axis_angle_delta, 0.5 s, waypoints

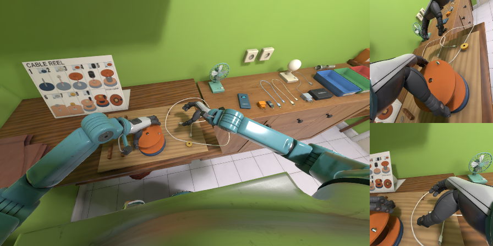R 465 -88 956, 19 74 -65, 97 -25 0, 76, tips 15 1 124, 24 92 125, 6 92 125. L 413 93 929, 2 -3 -100, -70 71 -4, 96, tips 15 24 117, 21 -117 118, 4 -116 119. Base. Camera 118 -14 1414, 55 -11 -83, -20 -98 0

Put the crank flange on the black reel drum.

right thumb: 0.0 0.0 0.0; index: 0.0 0.0 0.0; middle: 0.0 0.0 0.0
left position: 0.0 -0.1 -0.4; rotation: -0.58 0.69 0.43 3.0; thumb: 0.0 -0.6 0.2; index: -0.1 0.7 0.3; middle: 0.0 0.6 0.2
